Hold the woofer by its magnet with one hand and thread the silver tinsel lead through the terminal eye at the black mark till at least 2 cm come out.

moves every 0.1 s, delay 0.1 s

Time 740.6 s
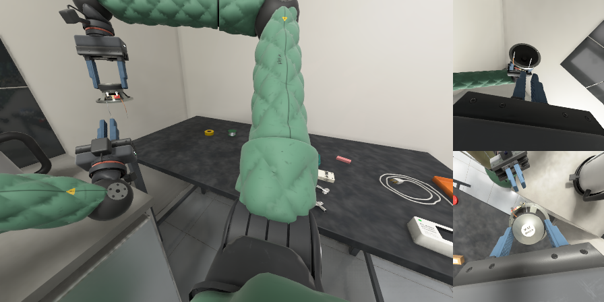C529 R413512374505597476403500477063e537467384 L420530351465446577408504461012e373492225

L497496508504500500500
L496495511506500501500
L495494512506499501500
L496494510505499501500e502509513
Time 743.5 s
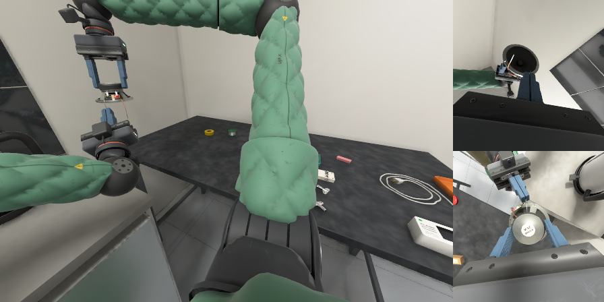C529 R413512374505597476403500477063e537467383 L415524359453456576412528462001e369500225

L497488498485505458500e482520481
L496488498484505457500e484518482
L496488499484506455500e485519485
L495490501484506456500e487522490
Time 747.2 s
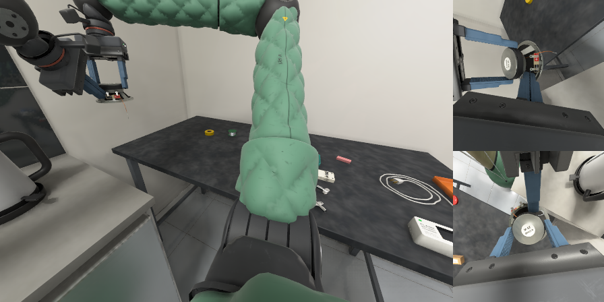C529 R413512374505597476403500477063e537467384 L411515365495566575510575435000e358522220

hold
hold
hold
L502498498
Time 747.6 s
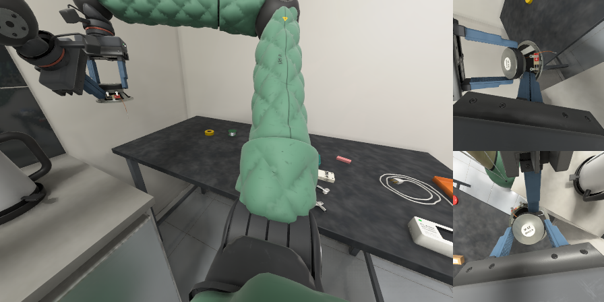C529 R413512374505597476403500477063e538467384 L411515365495566575510575435000e358522220

L503498498500500501500
L503497497499501502500
L503496497498501502500
L504496497497502502500
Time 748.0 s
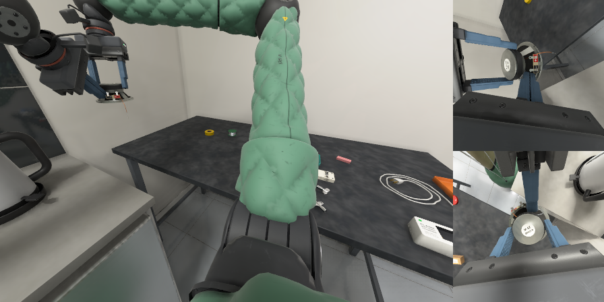C529 R413512374505597476403500477063e538467384 L412515365494567574508575434000e358522220

L504497497496502503500
L503497498496502502500
L502497498
L501498498500500501500
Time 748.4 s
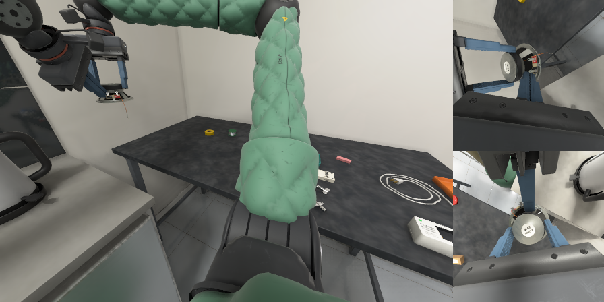C529 R413512374505597476403500477063e537467384 L413514364494570571504571430000e360519221

L501499498501500502500
L501498498503500503500
L501497498505500503500e499501498
L501497498506499504500
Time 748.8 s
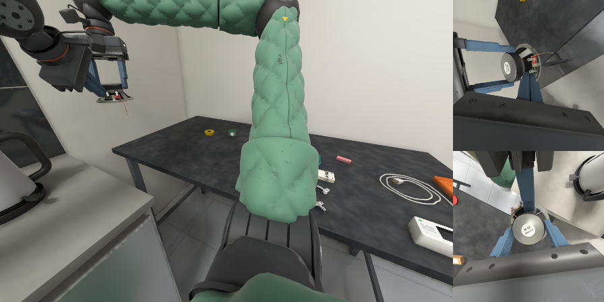C529 R413512374505597476403500477063e537467384 L413514364492568573502573432000e360518221

L500497498507499505500
L500498499508500506500
L501498499508501505500
L501497499508502505500
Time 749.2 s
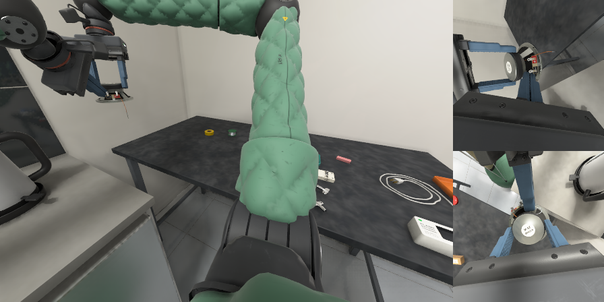C529 R413511374505597476403500477063e537467384 L413514364487559579497580440000e358518218

L501497498507502505500
L502497498506503505500
L502497498506503505500
L502497499506503506500
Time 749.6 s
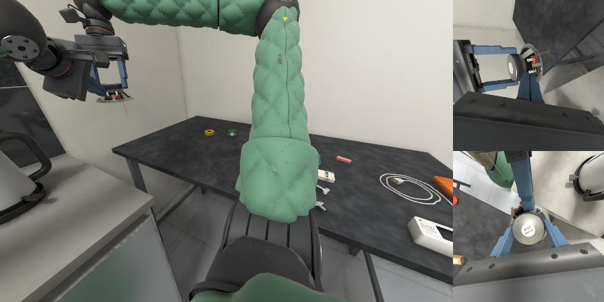C529 R413511374505597476403500477063e537467384 L413513365486551585489585448000e357521216

L501498499505504505500
L501498499504504504500
L501498498504503504500
L501498498503502503500
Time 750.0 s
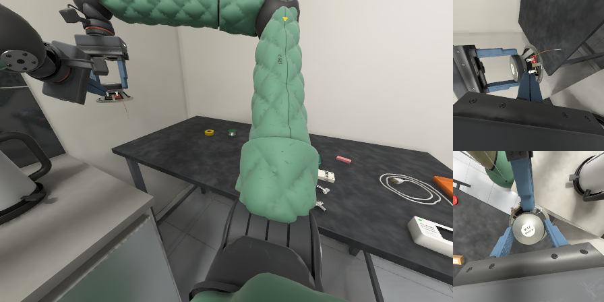C529 R413511374505597476403500477063e537467384 L413513365487544589480587454000e355523214

hold
L501498499
hold
hold
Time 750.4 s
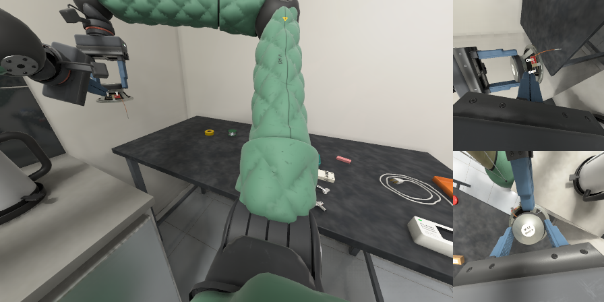C529 R413511374505597476403500477063e538467384 L413513365487542590478587456000e355524214

hold
L501498498500501501507
hold
L501499498500500500500
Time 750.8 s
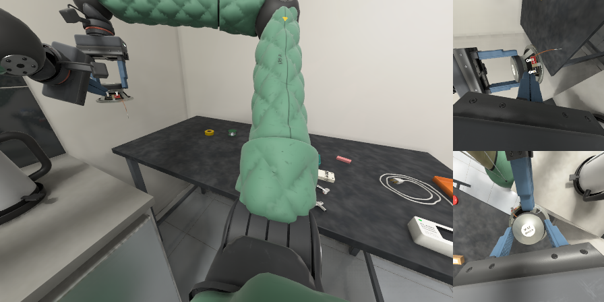C529 R413511374505597476403500477063e537467384 L413513365488542590477587456002e355524214

hold
hold
hold
L500497498
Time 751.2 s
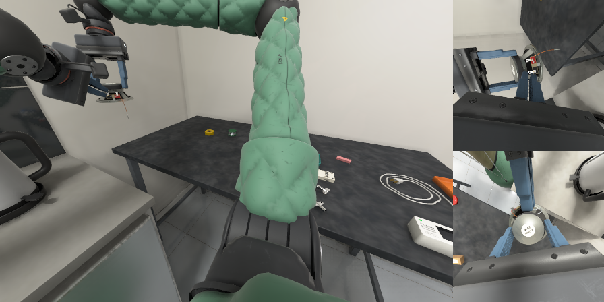C529 R413511374505597476403500477063e537467384 L413513365488542590477587456005e355524214

L501497497e500499500
L501497495e500500500
L502496494500500501500e500500500
L502496493500499504500
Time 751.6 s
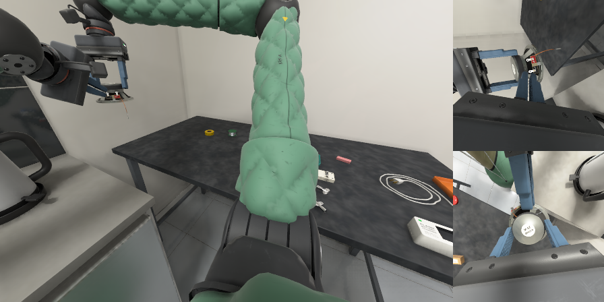C529 R413512374505597476403500477063e537467384 L413512364488542590477587456005e355523213

L502495492499498508500
L504495491497495515500
L506494491496493522500
L509495493495493525500e518458507
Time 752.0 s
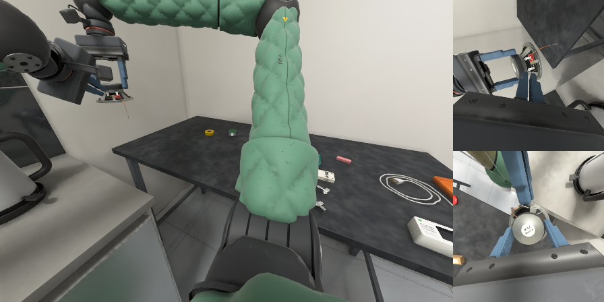C529 R413512374505597476403500477063e538467384 L414511361477542588466581453005e357517212

L509497496495493524500e520461510
L508499498496494519500e518470512
L505500500498495515500e514480511
L502499500499497510500
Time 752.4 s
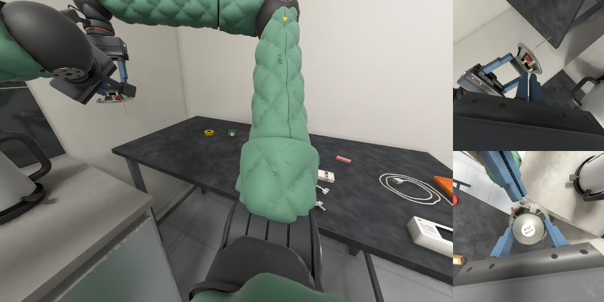C529 R413512374505597476403500477063e537467384 L417511360457536582447564444005e364500215

L502499499499498506500
L502499498499499503500
hold
L501498499
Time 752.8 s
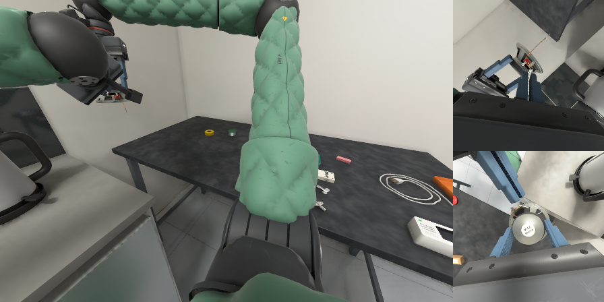C529 R413512374505597476403500477063e537467384 L418511361452534581444559442005e367496217

hold
hold
hold
L500499499500500500507
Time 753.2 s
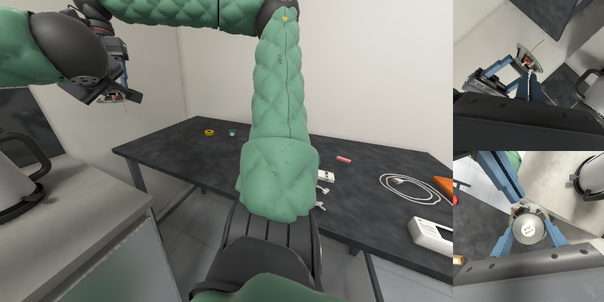C529 R413512374505597476403500477063e537467384 L418511361452534581444559442005e367496217

L499499500
L498500503
L497500504
L498500504
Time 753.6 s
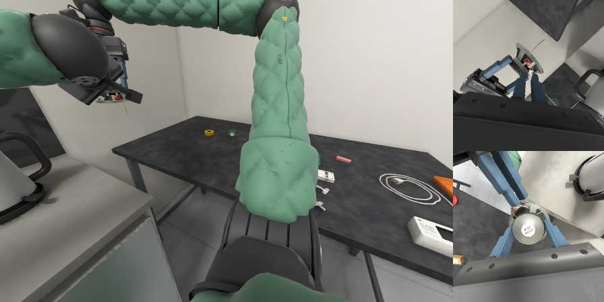C529 R413512374505597476403500477063e537467384 L417512362452534581444558442012e367496217

L499500503
hold
hold
hold
